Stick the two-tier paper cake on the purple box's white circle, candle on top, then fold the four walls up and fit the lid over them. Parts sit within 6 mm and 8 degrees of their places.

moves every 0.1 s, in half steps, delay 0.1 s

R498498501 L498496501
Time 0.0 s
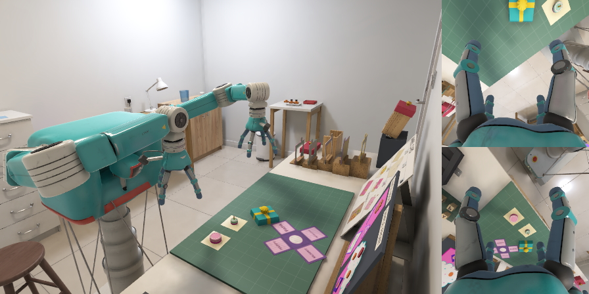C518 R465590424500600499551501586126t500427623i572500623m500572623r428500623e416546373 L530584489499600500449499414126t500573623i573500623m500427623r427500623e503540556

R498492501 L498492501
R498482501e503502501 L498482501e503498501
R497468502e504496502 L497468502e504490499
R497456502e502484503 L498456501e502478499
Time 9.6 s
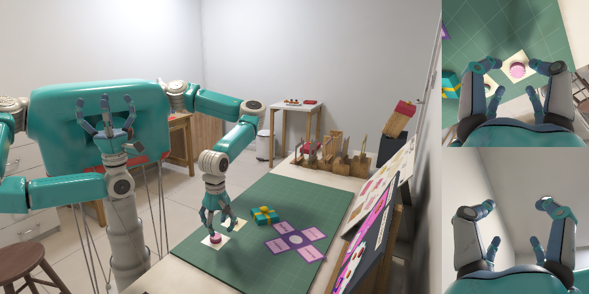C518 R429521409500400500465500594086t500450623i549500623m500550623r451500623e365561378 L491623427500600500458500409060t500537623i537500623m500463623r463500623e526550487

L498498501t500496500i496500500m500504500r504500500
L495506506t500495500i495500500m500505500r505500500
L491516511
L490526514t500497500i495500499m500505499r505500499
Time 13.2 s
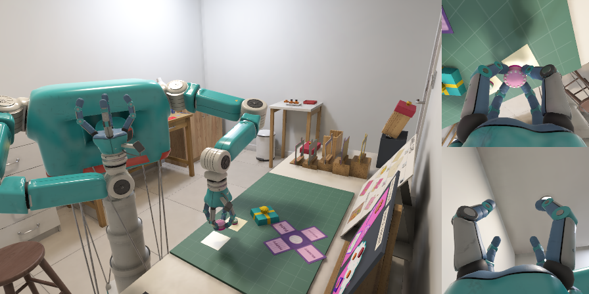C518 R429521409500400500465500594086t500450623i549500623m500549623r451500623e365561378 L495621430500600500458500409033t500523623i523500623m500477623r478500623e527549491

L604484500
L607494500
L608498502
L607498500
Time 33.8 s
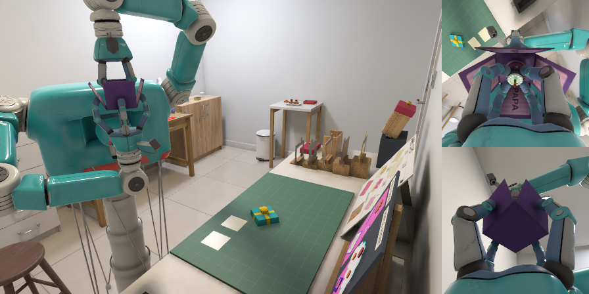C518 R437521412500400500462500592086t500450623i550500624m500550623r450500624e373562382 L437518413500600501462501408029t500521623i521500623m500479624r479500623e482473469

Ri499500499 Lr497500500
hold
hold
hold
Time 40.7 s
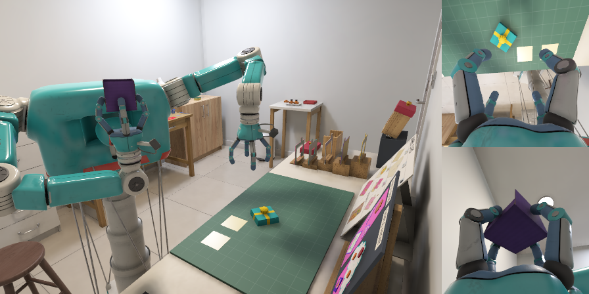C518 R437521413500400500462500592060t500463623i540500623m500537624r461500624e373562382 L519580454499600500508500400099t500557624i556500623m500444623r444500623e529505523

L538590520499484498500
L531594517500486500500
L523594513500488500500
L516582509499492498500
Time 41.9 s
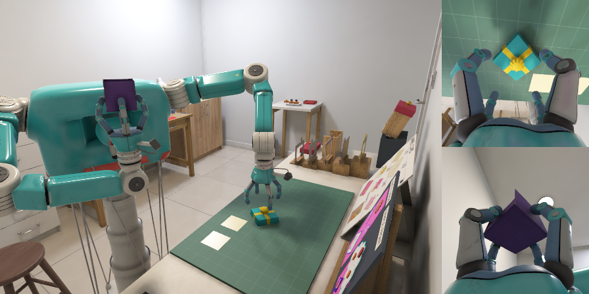C518 R437521413500400500462500592060t500463623i540500623m500537624r461500624e373562382 L532621460500600500525500403099t500557624i556500623m500444623r444500623e533520516

hold
L500508500t500498499i498500500m500502500r502500500
L501522497500502500500t500494500i492500501m500508501r508500501
L502536496t500496500i497500500m500504500r503500500
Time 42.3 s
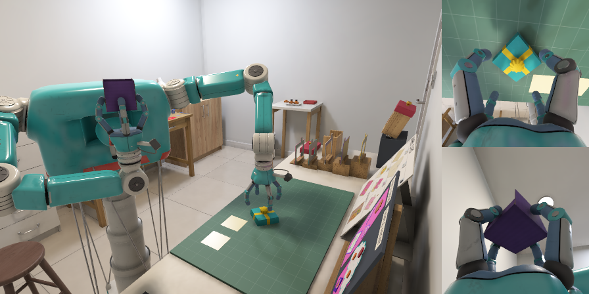C518 R437521413500400500462500592060t500463623i540500623m500537624r461500624e373562382 L532622460500600500525500403098t500555623i556500623m500444623r444500623e533521515

R498498501 L501542494500502500500i497500500m500504500r503500500
L501542497499504498500t500495500i492500500m500508500r508500500
L501536497t500502500i499500500m500501500r501500500
L500526500500502500500t500497500i493500500m500506500r507500500
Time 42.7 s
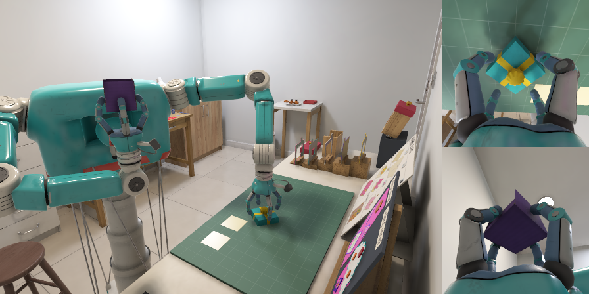C518 R437521412500400500462500592060t500463623i540500623m500537624r461500624e373562382 L532632459500600500523500403085t500550623i549500623m500451623r451500623e533526511

L498516501t500502500i504500500m500496500r497500500
L500508500
L500502500
hold
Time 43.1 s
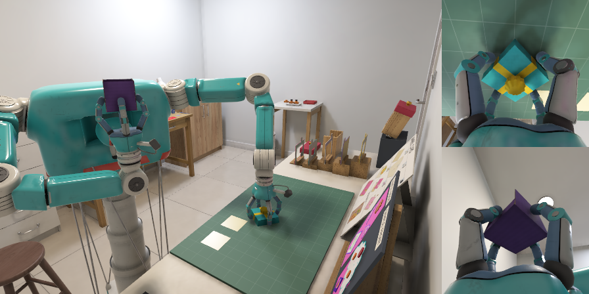C518 R437521412500400500462500592060t500463623i540500623m500537624r461500624e373562382 L532635458500600500522500402088t500552624i551500624m500450623r450500624e533529509

L499498503
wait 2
L498498501
hold
Lt500495500i497500500m500504500r503500500
Lt500494500i496500500r504500500
Lm500505500
Li496500500m500505500r504500500
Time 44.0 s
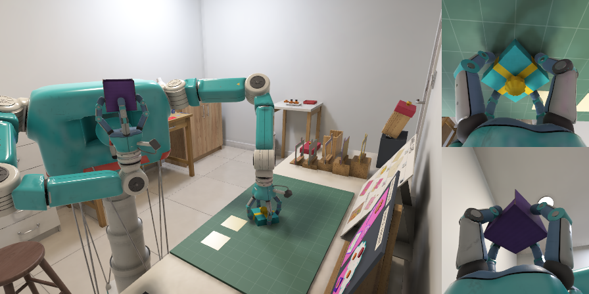C518 R437521412500400500462500592060t500463623i540500623m500537624r461500624e373562382 L532636459500600500522500402083t500547624i549500623m500451623r451500623e533529509

Li496500500m500505500r505500500
Lt500498500i495500500m500505500
Lt500496500i495500500m500505500r505500500
Li500500499m500500499r505500500
Lt500499500i498500500m500502500r502500500
Lt500496499i492500499m500508499r507500499
L498494501t500494499i489500499m500511499r509500499
L498480501
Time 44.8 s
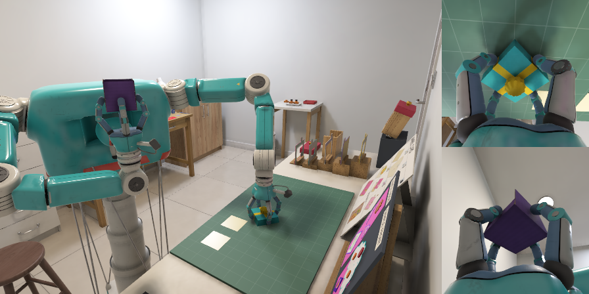C518 R437521413500400500462500592060t500463623i540500623m500537624r461500624e373562382 L532636459500600500522500402075t500545623i545500623m500456623r457500623e533529509

L498462501i491500499m500509499
L494442499
L489426498
L481410494e494448523
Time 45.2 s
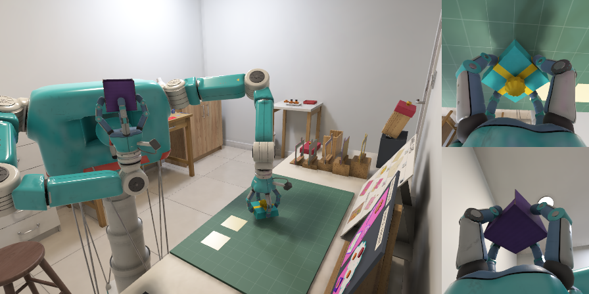C518 R437521412500400500462500592060t500463623i540500623m500537624r461500624e373562382 L532629458500600500522500402074t500545623i545500623m500457623r457500623e533525512

L473400489e492448520
L468400485500498500500e492454520
L463402484e491458516
L459402482500498500500
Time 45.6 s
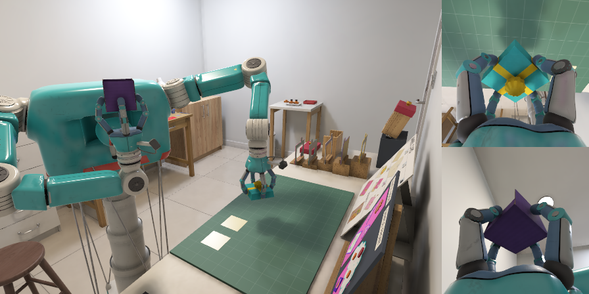C518 R437521412500400500462500592060t500463623i540500623m500537624r461500624e373562382 L527608456500600500523500403074t500545623i545500623m500457623r457500623e532515517

L455404480500498500500
L454406478500496500500
L454406478
L452406479501498502500
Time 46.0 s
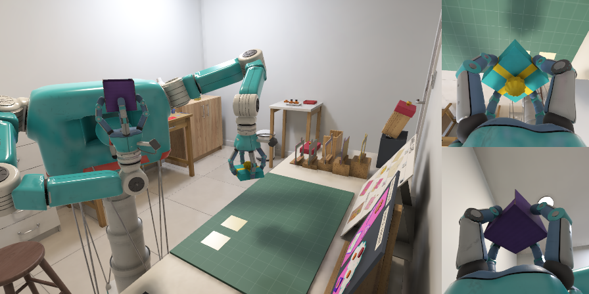C518 R437521412500400500462500592060t500463623i540500623m500537624r461500624e373562382 L516585451500600500525500403074t500545623i545500623m500457623r457500623e530507518

L451408478501498502500e486462483
L451408478500496500500e482458481
L449406479
L449406479500498500500
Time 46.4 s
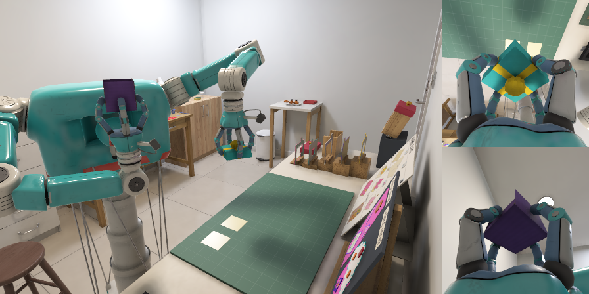C518 R437521412500400500462500592060t500463623i540500623m500537624r461500624e373562382 L506565446500600500527500404074t500545623i545500623m500457623r457500623e527499515

L451408478500498500500
L451408478500496500500
L452408479
L452408479500498500500e471458471
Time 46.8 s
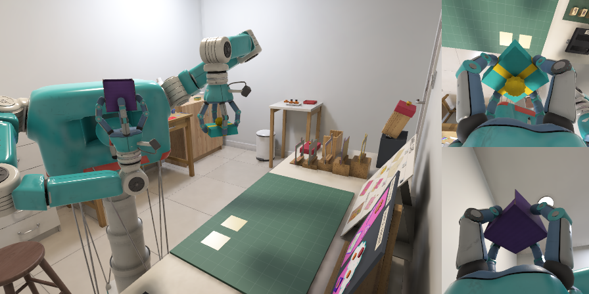C518 R437521412500400500462500592060t500463623i540500623m500537624r461500624e373562382 L496548442501600500528500404074t500545623i545500623m500457623r457500623e522491509

L451408478499498503500e467456469
L448408477499496503500
L447410478500496500500
L443414476
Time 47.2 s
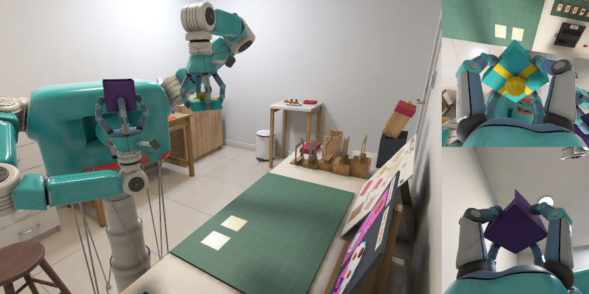C518 R437521413500400500462500592060t500463623i540500623m500537624r461500624e373562382 L484526436500600500531500405074t500545623i545500623m500457623r457500623e515482503

L437420471500498500500
L430428468
L423436465500498500500
L416448462500496500500e432466450
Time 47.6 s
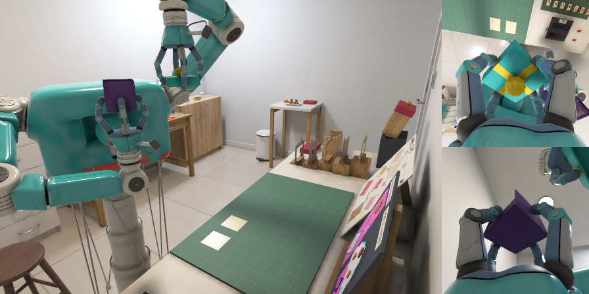C518 R437521412500400500462500592060t500463623i540500623m500537624r461500624e373562382 L470510429500600500532500405074t500545623i545500623m500457623r457500623e505474493

L413460460
L409470458499498498500
L409480458498498501500
L421492462498498501500
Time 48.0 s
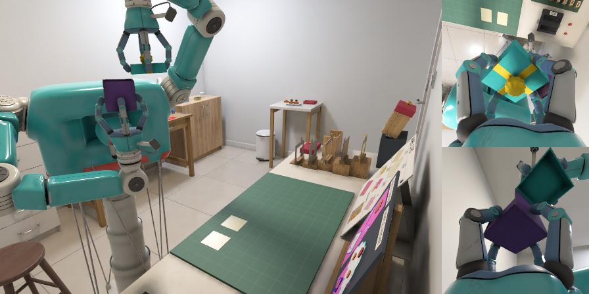C518 R437521413500400500462500592060t500463623i540500623m500537624r461500624e373562382 L451502420500600500534500406074t500545623i545500623m500457623r457500623e489468481

L437498471500498500500
L456500482500498500500
L472500490
L485498496
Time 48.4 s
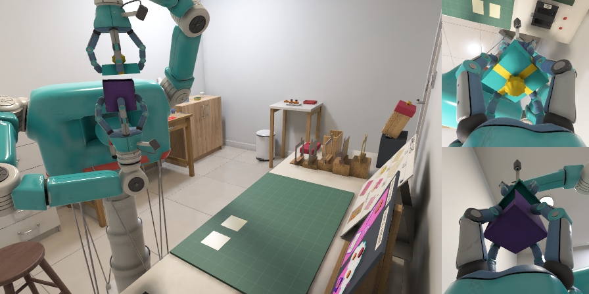C518 R437521412500400500462500592060t500463623i540500623m500537624r461500624e373562382 L439502414500600500535500406074t500545623i545500623m500457623r457500623e477468473

L493496497
hold
L498498501
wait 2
L501500502
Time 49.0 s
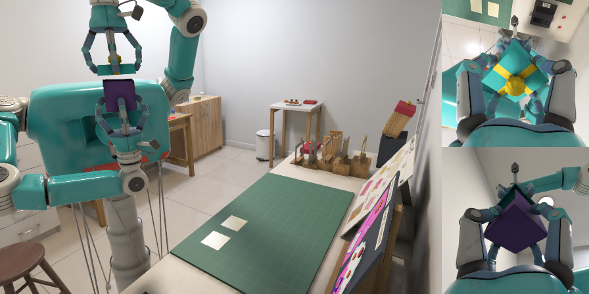C518 R437521413500400500462500592060t500463623i540500623m500537624r461500624e373562382 L437502413500600500535500407074t500545623i545500623m500457623r457500623e476468472

L502504499501498504500m501509499
L502506499500498507500m501509499
L502506499500498507500m501509499
L500506500502498506500m501509499
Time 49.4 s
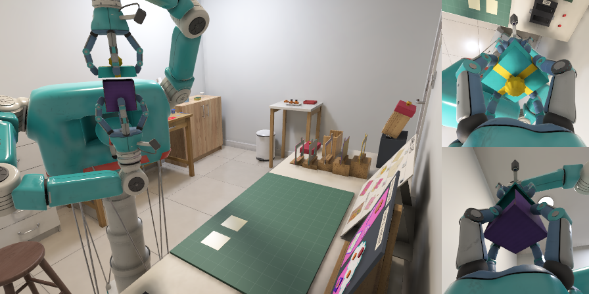C518 R437521412500400500462500592060t500463623i540500623m500537624r461500624e373562382 L438503413497600500536502407074t500545623i545500623m500457623r457500623e477469471

L498508501m501509499
L498508501m501509499
L499508503m501509499
L499508503m501509499
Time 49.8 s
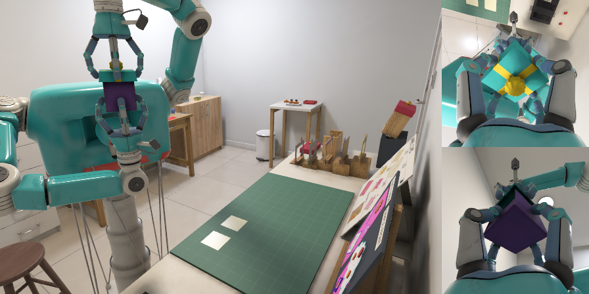C518 R437521412500400500462500592060t500463623i540500623m500537624r461500624e373562382 L437506413495600501537503407074t500545623i545500623m500457623r457500623e479470471

L498508501m501509499
L498508501m501509499
L497508502m502509499
L498506504m502509499
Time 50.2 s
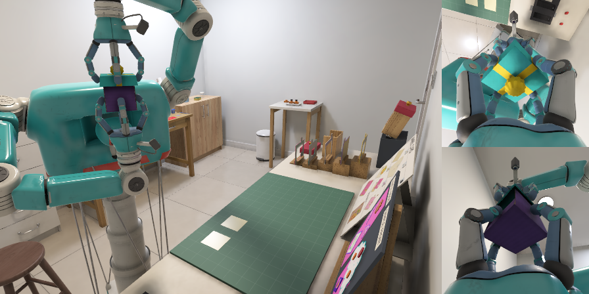C518 R437521412500400500462500592060t500463623i540500623m500537624r461500624e373562382 L437508413495600501537503407074t500545623i545500623m500457623r457500623e480470471

L499506503m502509499
L498508501m502509499
L498506501m502509499
L498504501m502509499
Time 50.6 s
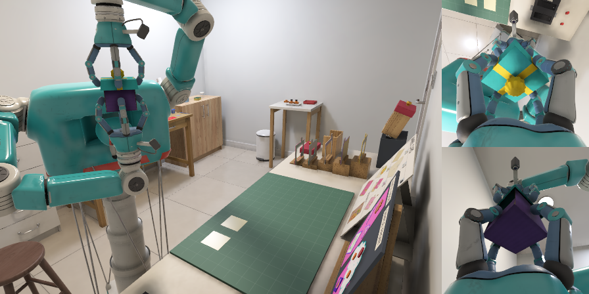C518 R437521412500400500462500592060t500463623i540500623m500537624r461500624e373562382 L437510413495600501537503407074t500545623i545500623m500457623r457500623e481471471

L497504502m502509499
L497506502m502509499
L499496503m502509499
Lm502509499
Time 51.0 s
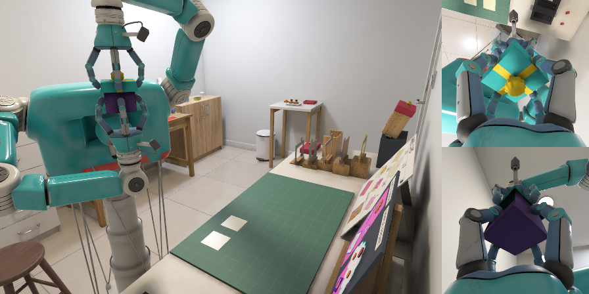C518 R437521412500400500462500592060t500463623i539500623m500537624r461500624e373562382 L437511413495600501537503407074t500545623i545500623m500457623r457500623e481471471

Lm502509499
Lm502509499
R498498501 Lm502509499
Lm502509499
Lt500496500i494500500m501506500r506500499
Lt500499500i498500500m500502500r502500500
Lt500501500i501500500m500499500r499500500
Lt500502500i502500500m500498500r498500500
Lt500503500i503500500m500497500r497500500
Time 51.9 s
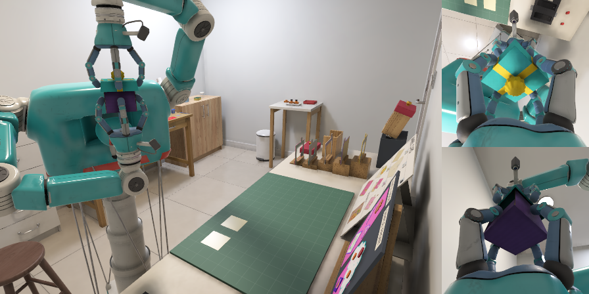C518 R437521412500400500462500592060t500463623i540500623m500537624r461500624e373562382 L437511413495600501537503407077t500546623i546500623m500456623r456500624e481471471

Lt500505500i504500500m500495500r495500500
Lt500509500i509500500m500489500r489500500
Lm500491500
hold
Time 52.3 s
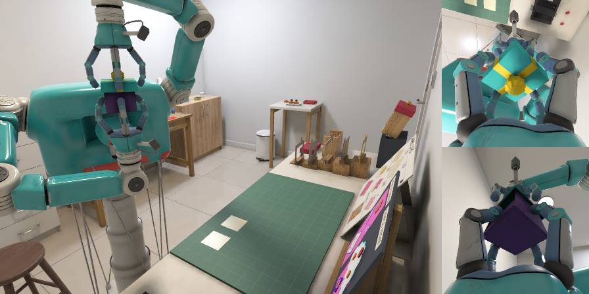C518 R437521412500400500462500592060t500463623i540500623m500537624r461500624e373562382 L437511413495600501537503407086t500551623i550500623m500451623r451500624e481471471

Li502500500
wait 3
L498496501
L498496501500504500500
L498500501500514500500
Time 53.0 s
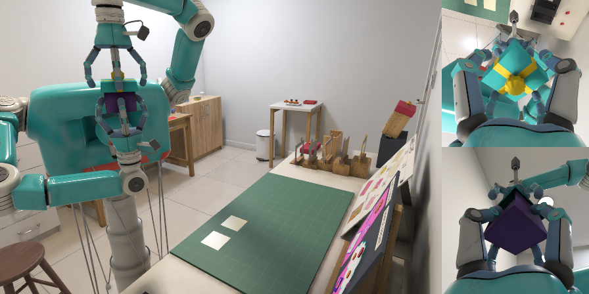C518 R437521412500400500462500592060t500463623i540500623m500537624r461500624e373562382 L437510413495600501537503407097t500556623i556500623m500445623r445500624e481471471

L500504500497526499500
L501506502497534499500
L501506502497536499500
L499510503498536501500
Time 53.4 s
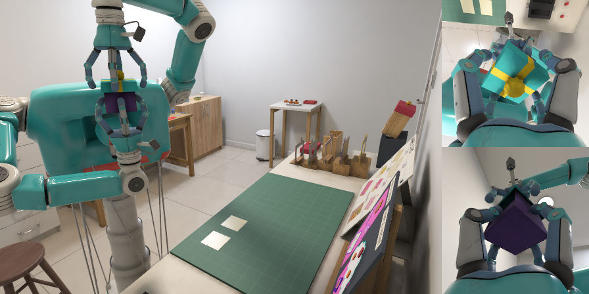C518 R437521412500400500462500592060t500463623i540500623m500537624r461500624e373562382 L437512413495600501521502402097t500556623i556500623m500445623r445500624e482472470

L498516501500534500500
L498518501500520500500
L498520501
L499516503
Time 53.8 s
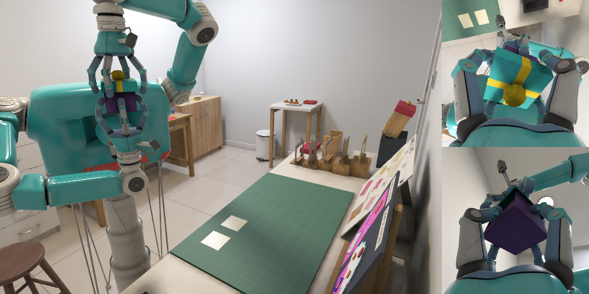C518 R437521412500400500462500592060t500463623i540500623m500537624r461500624e373562382 L437515413495600502498502400097t500556623i556500623m500445623r445500624e484475468

L499512503
hold
hold
hold
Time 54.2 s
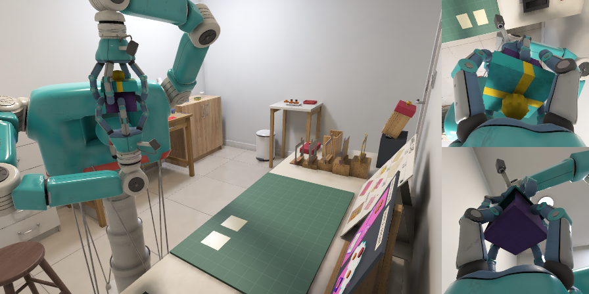C518 R437521412500400500462500592060t500463623i540500623m500537624r461500624e373562382 L437518413495600502498501400097t500556623i556500623m500445623r445500624e485476468

Lt500494500i494500500m500505500r506500500
hold
Lt500494500i494500500m500505500r506500500
Lt500496500i494500500m500504500r506500500
Lt500497500i494500500r506500500
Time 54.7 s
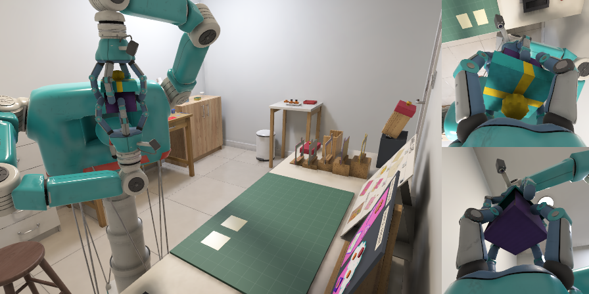C518 R437521412500400500462500592060t500463623i540500623m500537624r461500624e373562382 L437518413494600502498501400087t500550623i550500623m500450623r450500623e485476468

Li494500500r506500500
Li494500500r506500500
Li494500500r506500500
Li495500500r506500500
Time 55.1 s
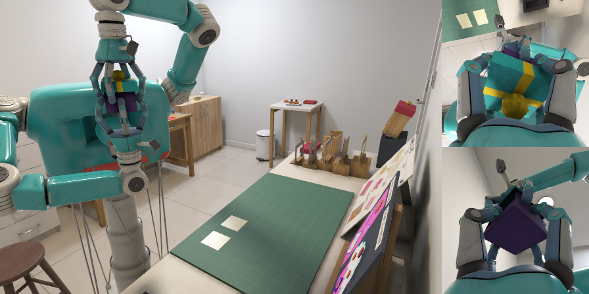C518 R437521412500400500462500592060t500463623i540500623m500537624r461500624e373562382 L437518413494600502498501400083t500548623i543500623m500451623r456500624e485476468

Li495500500
Li494500500
hold
Ri497500500r503500500 Li495500499
Ri499500500r501500500
Rt500499500i501500500m500501500r499500500
Rt500497500i502500500m500503500r498500500
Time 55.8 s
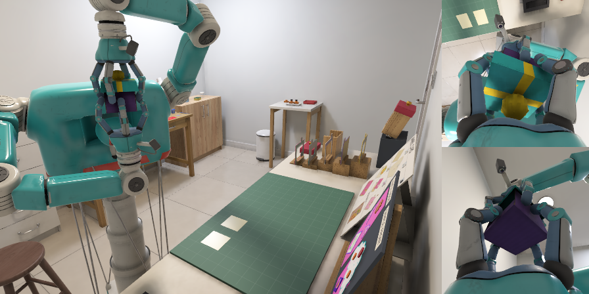C518 R437521412500400500462500592060t500463623i540500623m500537624r460500624e373562382 L437518413494600502498501400082t500547623i542500623m500452623r456500624e485476468

Rt500496500i504500500m500504500r496500500
Rt500495500i505500500m500505500r495500500
Rt500488500i512500500m500513499r489500499
Rt500487500m500513499r489500499
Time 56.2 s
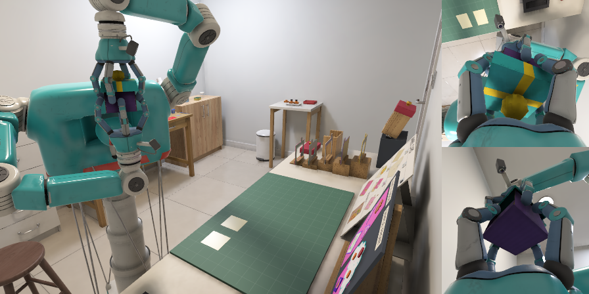C518 R437521412500400500462500592068t500459623i544500623m500540624r457500624e373562382 L437518413494600502498501400082t500547623i542500623m500452623r456500624e485476468

Rt500490500i507500500r492500499
hold
hold
hold
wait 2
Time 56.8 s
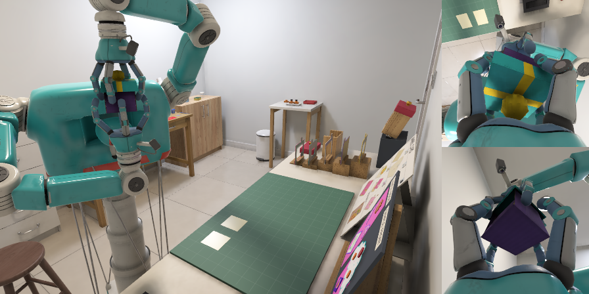C518 R437521412500400500462500592092t500447623i552500623m500552623r447500623e373562382 L437518413494600502498501400082t500547623i542500623m500452623r456500624e485476468

L497480502
L499460503
L502440503
L512430507
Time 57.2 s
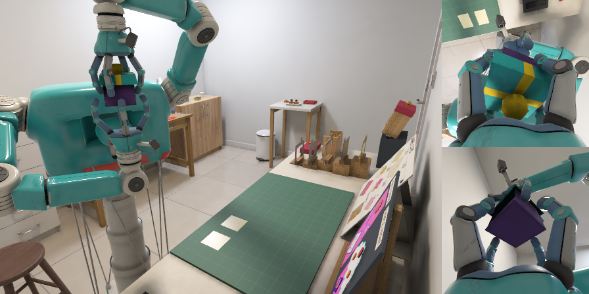C518 R437521412500400500462500592092t500447623i552500623m500552623r447500623e373562382 L438514413494600502498501400082t500547623i542500623m500452623r456500624e484475468

L546438510
L579456514
L602474515
L605488516e551506536
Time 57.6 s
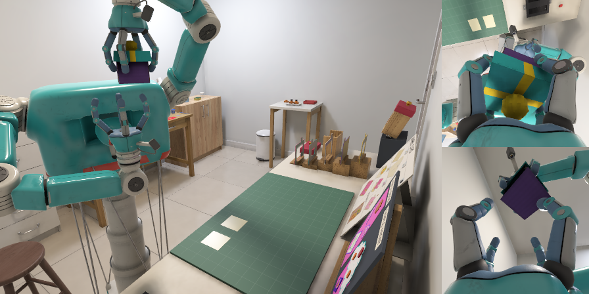C518 R437521412500400500462500592092t500447623i552500623m500552623r447500623e373562382 L450502415494600501498501400082t500547623i542500623m500452623r456500624e486473472

L602504515499500498500
L598520516
L595538515501500497500
L591552513
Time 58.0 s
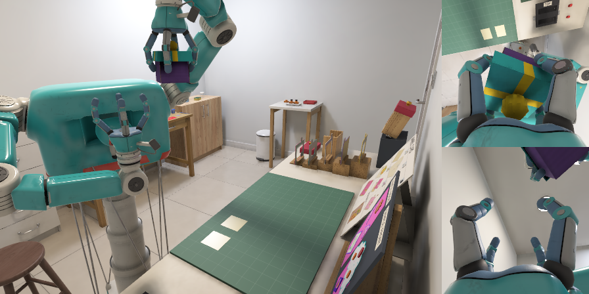C518 R437521412500400500462500592092t500447623i552500623m500552623r447500623e373562382 L470503417495600501498501400082t500547623i542500623m500452623r456500624e498475479

L583560511
L576568512499500498500
L570574510
L564578509501500497500
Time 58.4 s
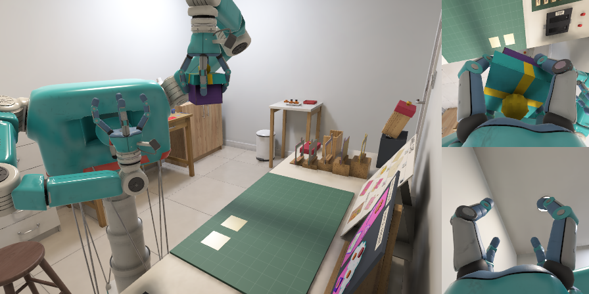C518 R437521412500400500462500592092t500447623i552500623m500552623r447500623e373562382 L488517419496600501498501400082t500547623i542500623m500452623r456500624e510483486

L562580509e534534525
L562582509499498498500e531534525
L560582510e530536523
L560584510499500498500
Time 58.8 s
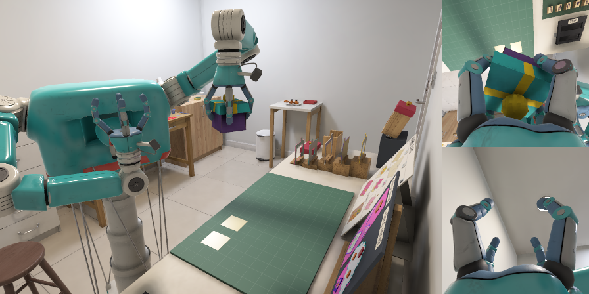C518 R437521412500400500462500592092t500447623i552500623m500552623r447500623e373562382 L503535421497600501499501400082t500547623i542500623m500452623r456500624e518491491

L561584507
L559584508501500497500
L560582510
L560582510499500498500
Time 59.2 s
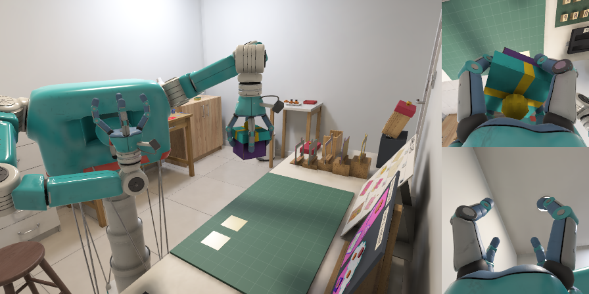C518 R437521412500400500462500592092t500447623i552500623m500552623r447500623e373562382 L518557422498600501499501400082t500547623i542500623m500452623r456500624e524500494

L560582510
L562582509499500498500
L562584509
L557584509e508536494
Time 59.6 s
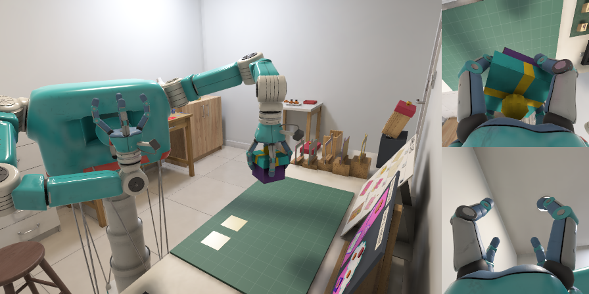C518 R437521412500400500462500592092t500447623i552500623m500552623r447500623e373562382 L531575424499600500499500400082t500547623i542500623m500452623r456500624e528509496

L554586509499500498500
L553586507499498496500
L551590507
L545592506499500498500
